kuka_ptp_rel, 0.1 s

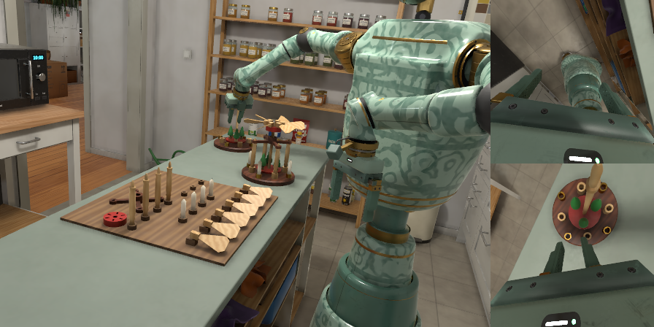R joints 49 101 -87 77 98 -53 92, 207 -774 139, -1 -36 -93, -100 3 0, 32. L joints 86 45 -107 134 99 -94 120, 298 163 160, -1 0 -100, 0 -100 0, 110. Torso joints 418. Base. Camera 879 836 504, -40 -86 -30, -92 39 10

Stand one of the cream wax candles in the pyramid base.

R: PTP_REL {A1 0.30, A2 0.66, A3 2.39, A4 3.87, A5 -1.22, A6 -2.81, A7 1.26}
